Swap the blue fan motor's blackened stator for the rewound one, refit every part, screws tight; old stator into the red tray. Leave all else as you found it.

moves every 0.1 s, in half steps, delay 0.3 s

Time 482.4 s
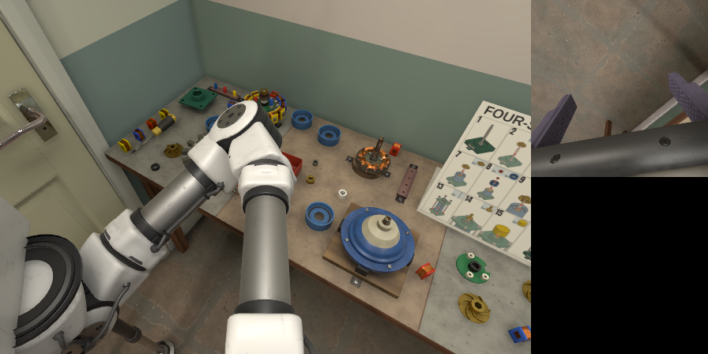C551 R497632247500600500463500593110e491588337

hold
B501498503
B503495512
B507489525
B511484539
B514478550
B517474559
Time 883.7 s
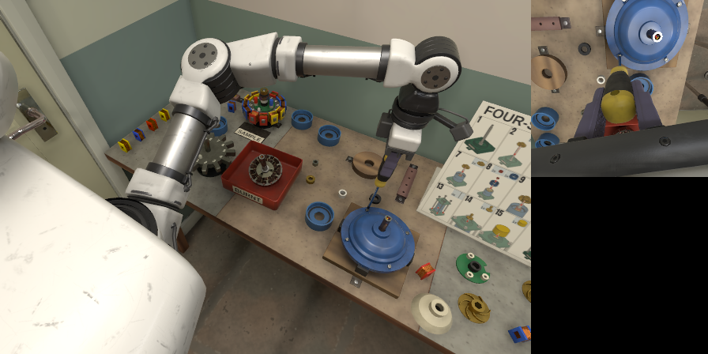C551 R562625352501600500485500401030e474580371

R500500498500380500500e500502500
R500500498500380500500e502506502
R502500498502380500500
R502500498502382500500e504504500
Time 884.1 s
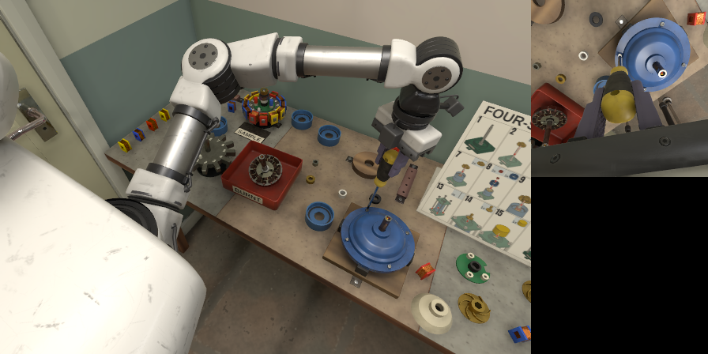C551 R562625352500600499573500432030e474581371

R502500498500388500500
R502510500500428500500
R500514500500478500500
R498512500500542500500
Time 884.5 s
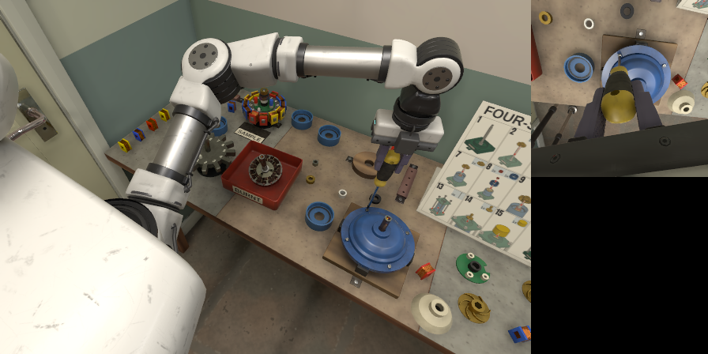C551 R563625351500600500600500505030e475581371

R498508500500592500500e505534514
R498508502498616500500
R498508502498620500500e501526510
R500508504498622500500e504520506
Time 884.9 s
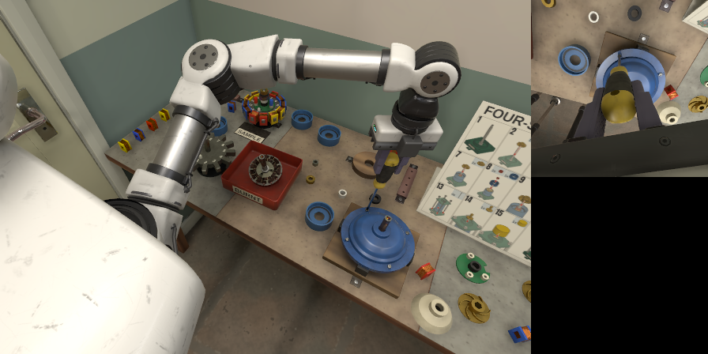C551 R562627351500600500595500469030e475583372

R500508504498622502500
R500508504498622502500
R500508504498622500500
R500508502498622500500e502514504
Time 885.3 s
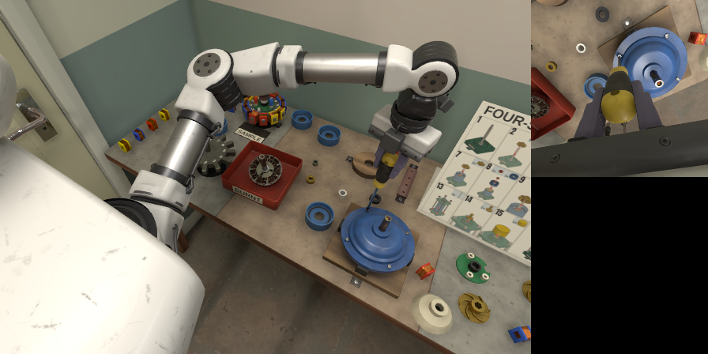C551 R562627352500600500539500408030e476588373

R502508502500622500500e500502500
R502508502500622500500
R502508504498622500500e500500500
R502508504498622500500e500498500
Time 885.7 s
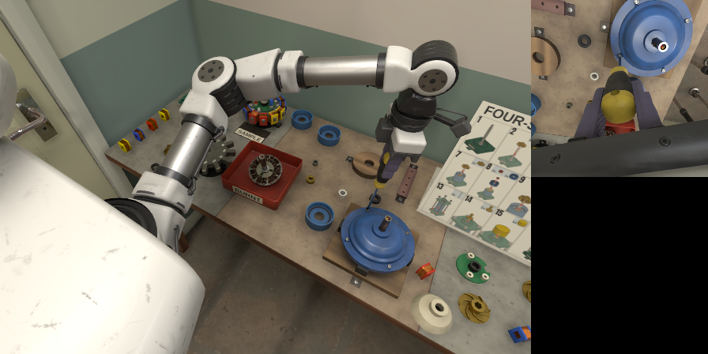C551 R562627352500600500456500410030e477590374

R502508502498622500500
R504508500500622500500e504504500
R504508500500620500500e502496498
R502508500500620500500
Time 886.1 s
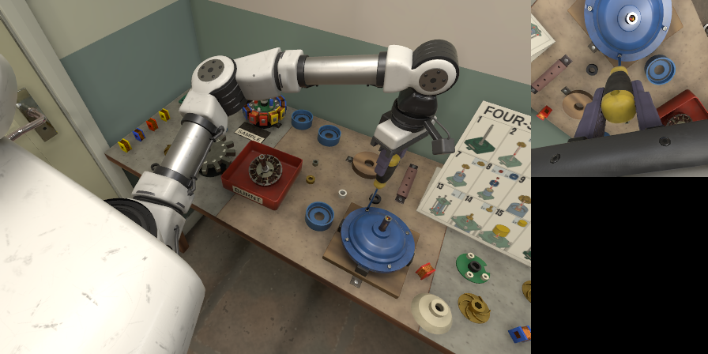C551 R563627352500600500406500465030e477591374

R502508498500622500500e500500500
R502508498498622500500e500498500
R502508498498622500500
R500508498498622500500
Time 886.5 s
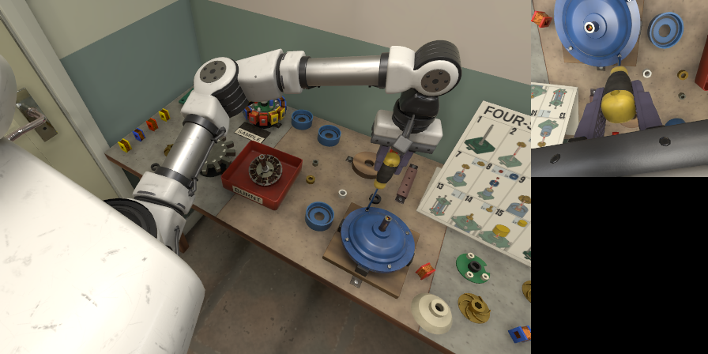C551 R563627352500600500412500547030e478590374

R500508498498614500500
R500508498498574500500
R500508500500532500500
hold
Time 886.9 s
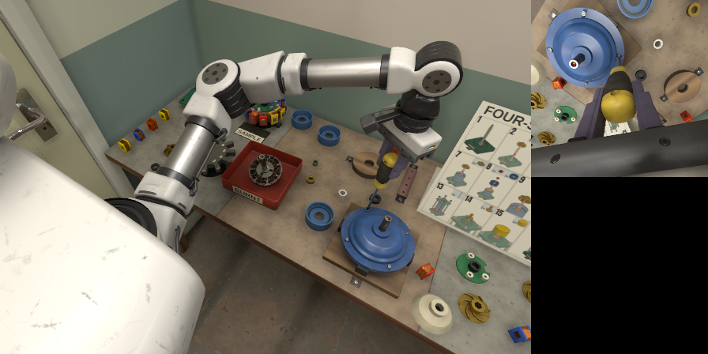C551 R563627352500600500476500597030e479593374

hold
R500500500
R500494500498492500500
R500490502500454500500
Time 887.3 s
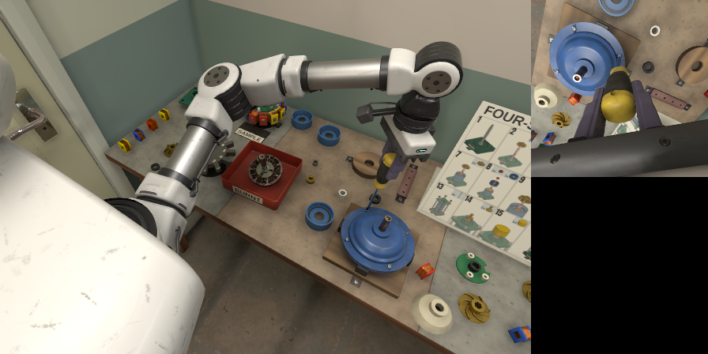C551 R563627351500600500489500599030e479594374

R500492502500410500500
R500496502500386500500
R500498504500380500500
R500500504502380500500
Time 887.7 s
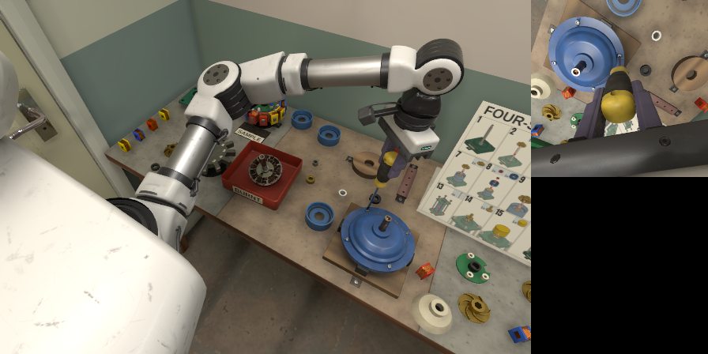C551 R563625352500600500459500591030e478591374

R498500502502382500500
R498500500500382500500
R498498502500380500500
R498500502500380500500
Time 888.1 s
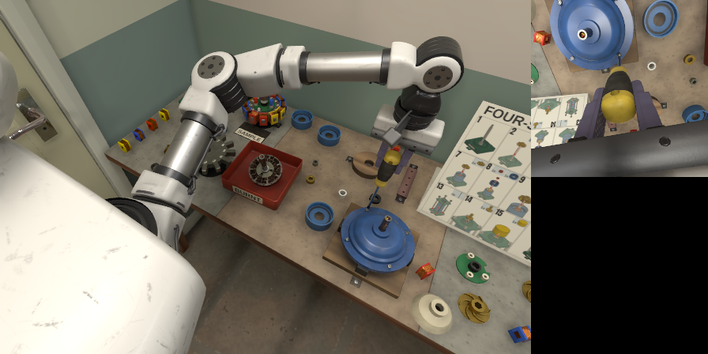C551 R563625352500600500404500529030e476586373

R498498500502380500500e494484494
R496500498500380500500
R498500498500380500500e498498500
R498500500500380500500e500502502
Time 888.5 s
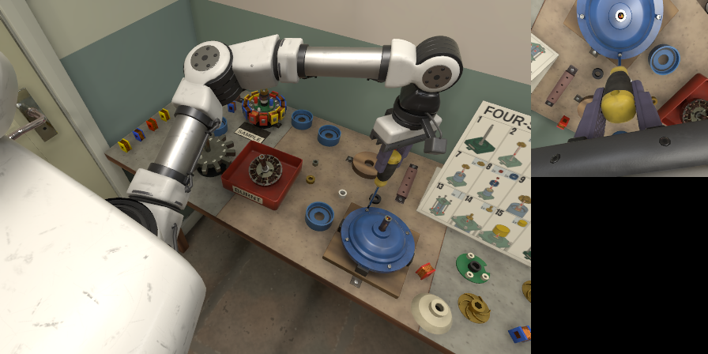C551 R563625352500600500416500446030e475581371

R498500498500382502500e500500500
R498500498502382502500e500500500
R500498498502380500500e502500500
R500500496502380500500e502506502
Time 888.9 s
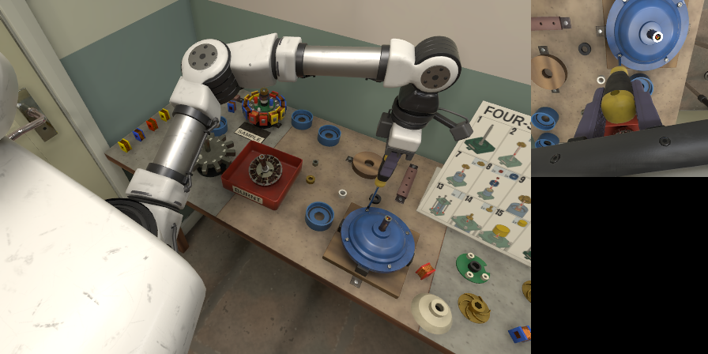C551 R562625352500600499485499401030e474581371

R500500498500380500500
R500500498500380500500e502506502
R500498498502380500500
R502502498502380502500e504504500
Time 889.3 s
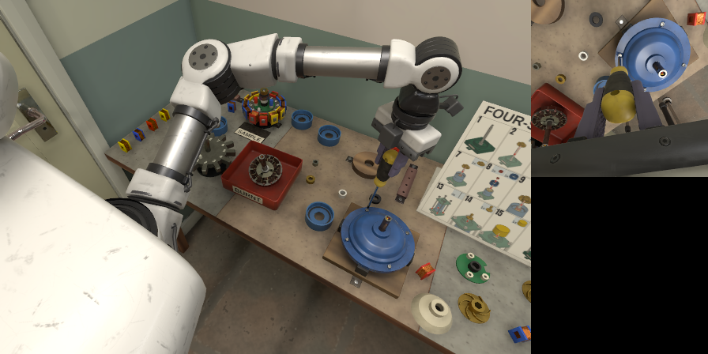C551 R562625352500600500573500432030e474581371

R502502498502388502500e504504500
R502510498500428500500
R500514500500480500500
R500512502500542500500
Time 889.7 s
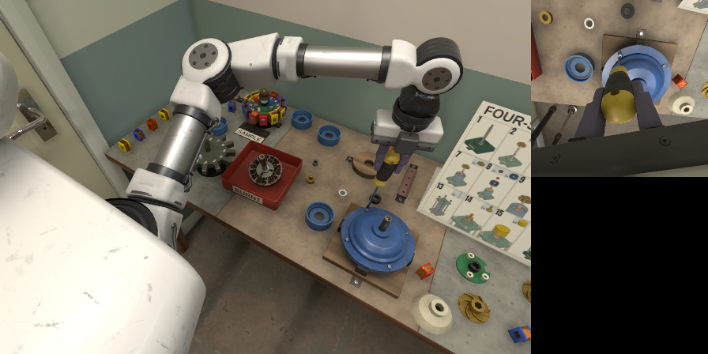C551 R562626351500600500600500505030e475581371

R498508502498590500500
R498508502498616500500
R498508502498622500500e501522508
R500508502498622500500
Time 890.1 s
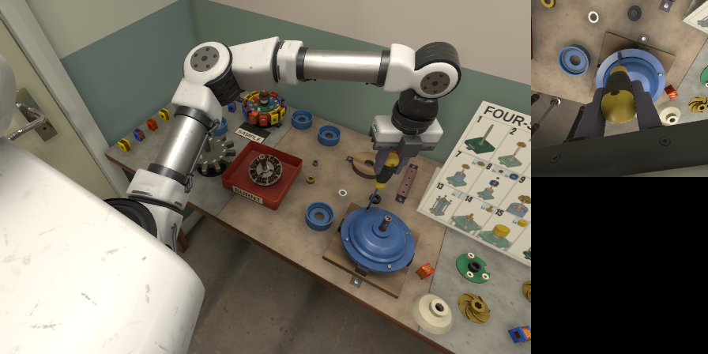C551 R562627351500600500598500479030e475584372

R500508504498622500500
R500508504498622500500
R500508504500622500500
R502508502500622500500e500508502
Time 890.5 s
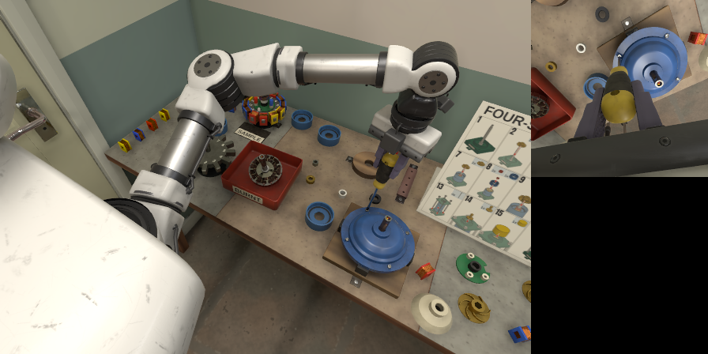C551 R562627352500600500548500413030e476588374

R502508504500622500500e500502500
R502508504498622500500e502508502
R502508502498622500500e500498500
R504508502500622500500e502500500
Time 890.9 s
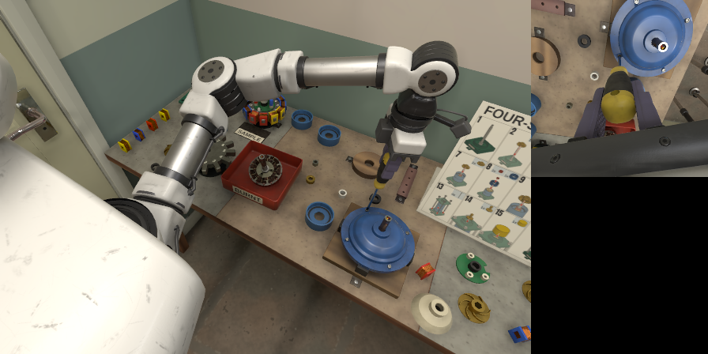C551 R562627352500600500456500410030e477590374

R504508500500620500500e504512502
R504508502500620500500e500500500
R502508500498622500500e498500500
R502508500498622500500e500510502
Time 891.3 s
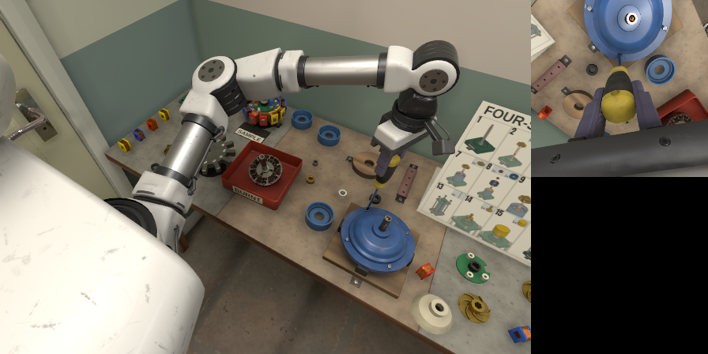C551 R563627352500600500407500464030e477591374

R502508498500622500500e498500500
R502508498500622500500
R502508498498622500500e504510502
R502508498498622500500e498498500
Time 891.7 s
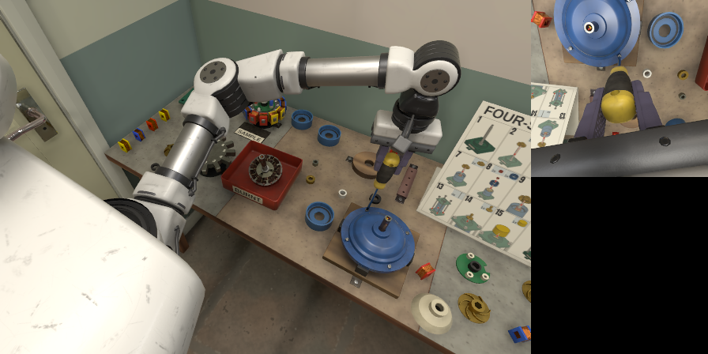C551 R563627352500600500412500547030e478591374

R502508498498614500500e496496500
R500508498500576500500
R500508500500532500500
hold
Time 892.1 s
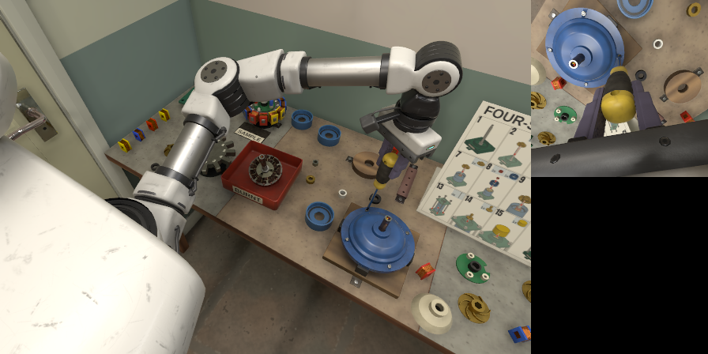C551 R563627352500600500476500597030e478590374

hold
R502500500
R502494500500494500500
R500490500500454500500
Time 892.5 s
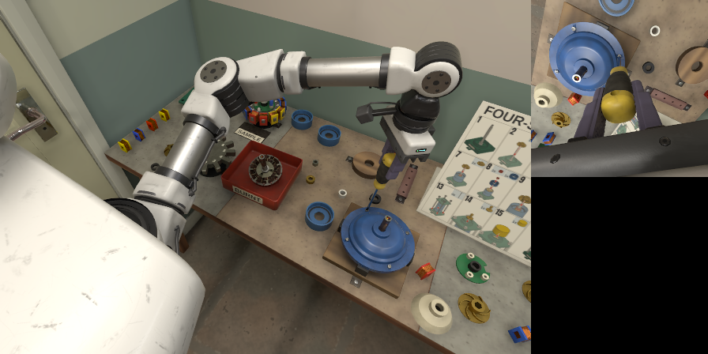C551 R563627352500600500489500599030e478591374

R500492500500410498500
R500496502500386500500
R500500504500380500500
R498500502500380500500
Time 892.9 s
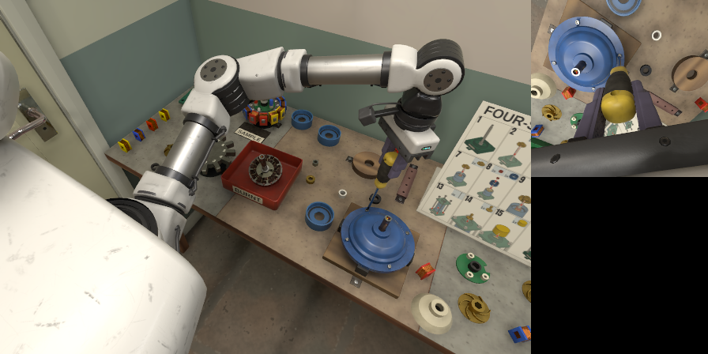C551 R563625352500600500459500591030e477588373

R498498502502380500500e489466489
R498498502500380502500e495474490
R498500502500380502500e494492498
R498500502500382500500
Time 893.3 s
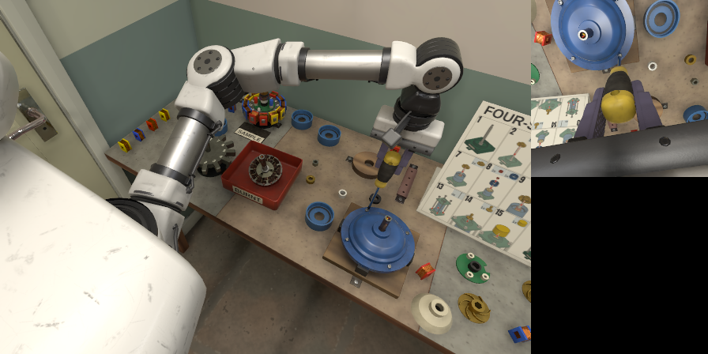C551 R563625352500600500402500518030e475582371

R498500500502382500500e498502502
R498500498502380500500
R498500498500380500500e500508504
R498498500500380500500
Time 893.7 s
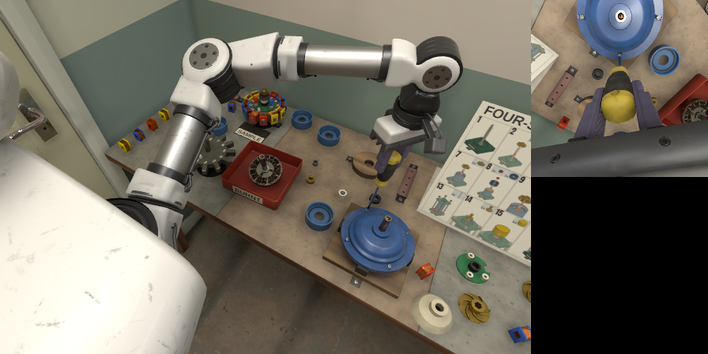C551 R563625352500600500416500446030e474580371

R498500498500380500500e502510504
R498500498502380502500
R500502498502382502500e502506502
R500498498502382500500e502502500
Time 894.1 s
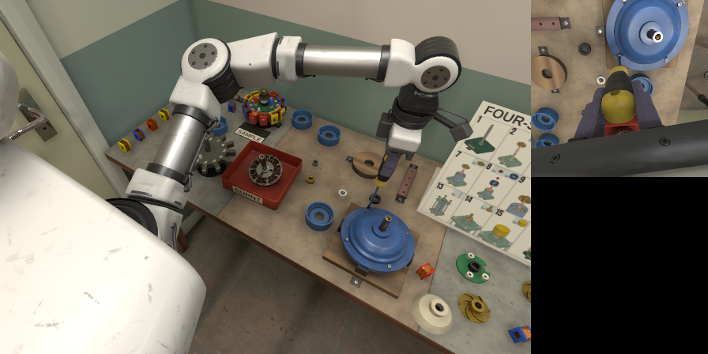C551 R562625352500600499496499400030e474581371

R500500496500380500500e500500500
R500500498500380500500e500500500
R500500498502380500500
R502502498502380500500e502502500
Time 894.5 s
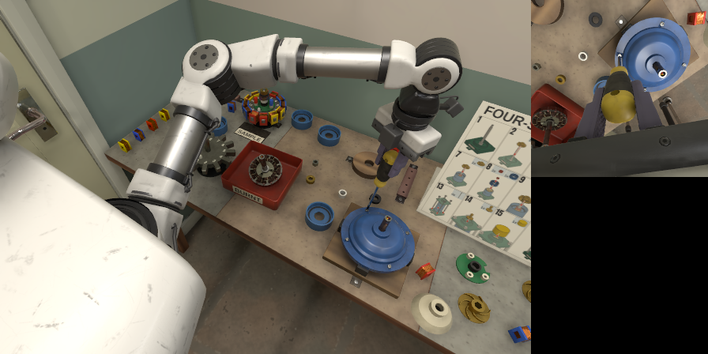C551 R562626352500600500565500424030e474581371

R502500498502388500500e504504500
R502508500500428500500
R500514500500478500500
R498512500498538500500
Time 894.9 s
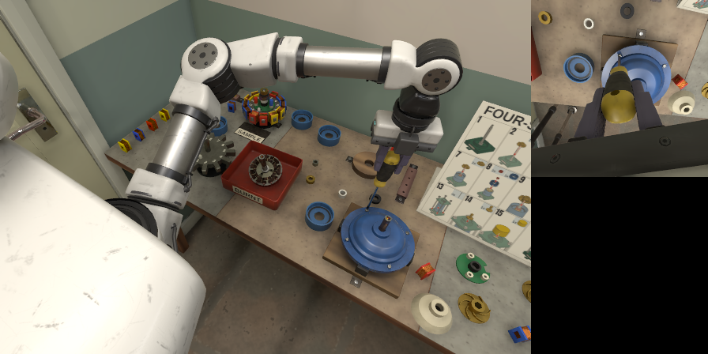C551 R562626351500600500600500505030e475581371

R498508502498584500500
R498508502498606502500
R500508502500610502500
R498508502500612500500e504518506
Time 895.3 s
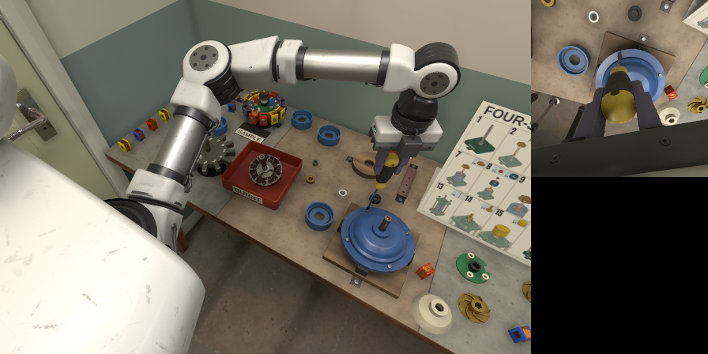C551 R562627351501600500598499482030e475583372

R498508504498612500500
R500508504498612500500
R500508504500604502500
R500508502500568500500
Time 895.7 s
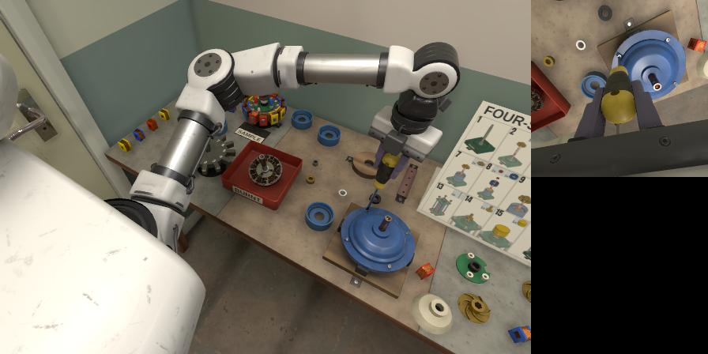C551 R562627351501600500557500418030e475587373

R500508502500528500500
hold
hold
R500500502
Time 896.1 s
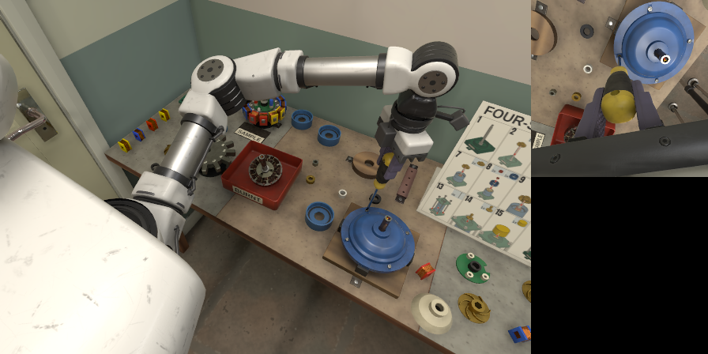C551 R562627352501600500511500401030e476590374

R500492502500494500500
R500490502500458500500
R500492500502418500500
R500496498502396500500
R500500496500390500500
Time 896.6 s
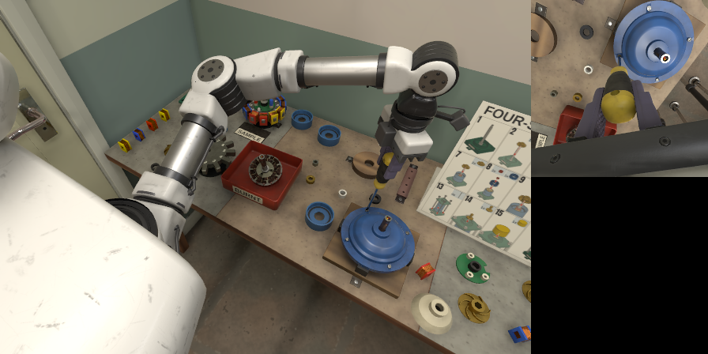C551 R562626352500600500515500401030e476589374

R500498498500390500500
R500500498500390500500
R502500498500390500500e498484494
R502502498500398502500e504504500
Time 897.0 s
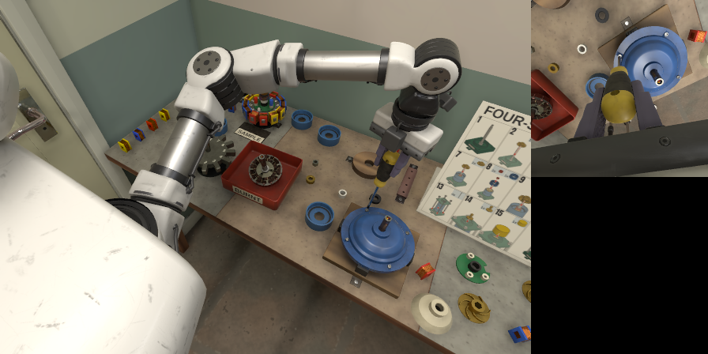C551 R562626351500600500578500437030e475583372

R502510500500436502500
R500516500500474500500
hold
R500506500500500500500
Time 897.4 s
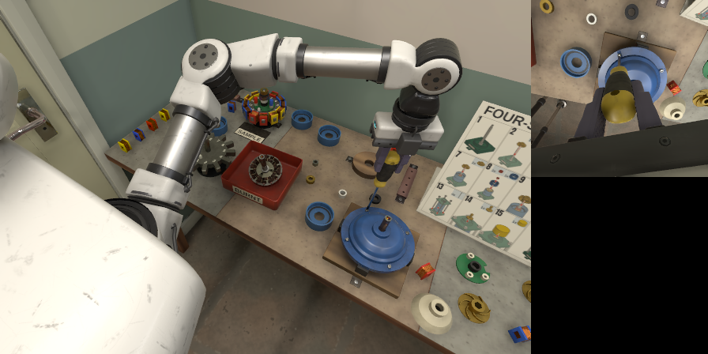C551 R563626351500600499600500508030e475582371

hold
hold
R498508500500548500500
R498508502500596500500e505534512
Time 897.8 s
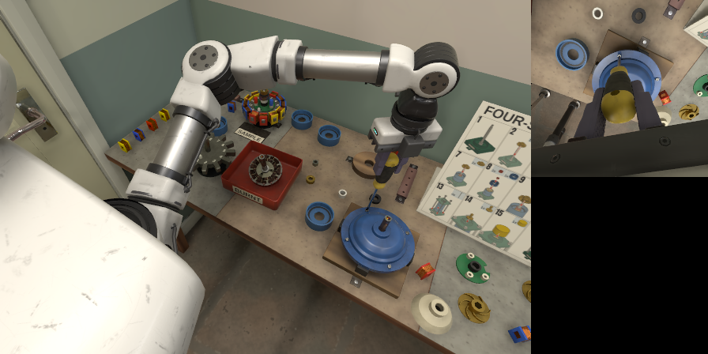C551 R562627351500600500599500511030e475582371

R498508502498618500500
R500508504498620502500
R500508502498620500500
R500508504498620500500
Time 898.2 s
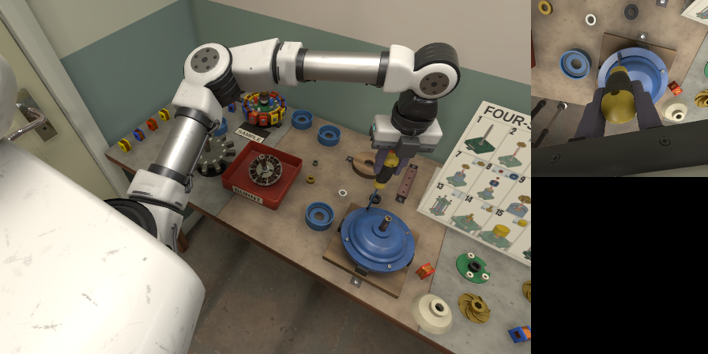C551 R562627351501600500595500469030e475586373

R500508504498622500500e500512504
R500508504498622500500e500504502
R500508502500620500500
R502508502500620500500e500500500
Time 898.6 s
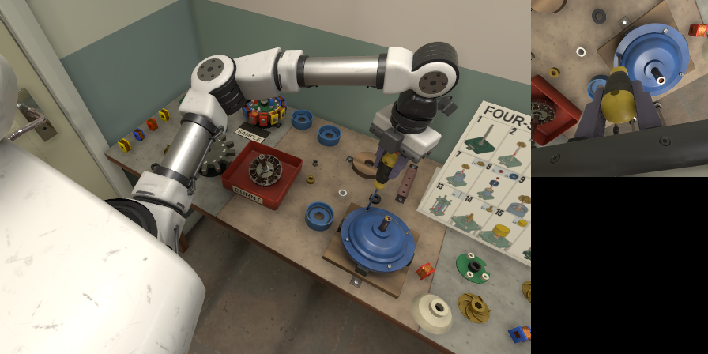C551 R562627352500600500540500408030e477590374

R502508504498622500500e500498500
R502508504498622500500
R502508502500620500500e502502500
R504508500500620500500e502498498
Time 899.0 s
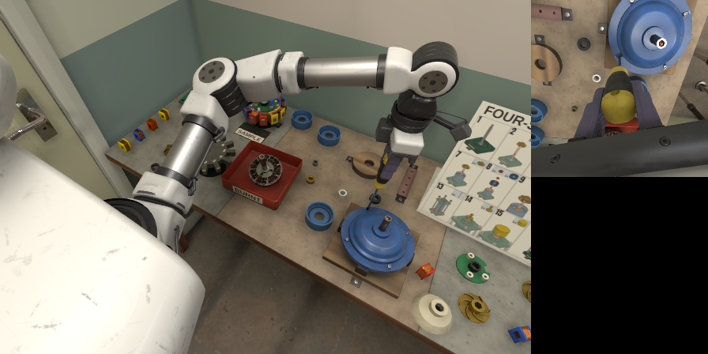C551 R562627352500600500448500414030e477590374

R504508500498620500500
R504508500498622500500e500508502
R502508500498622498500e498498500
R502508498498622498500
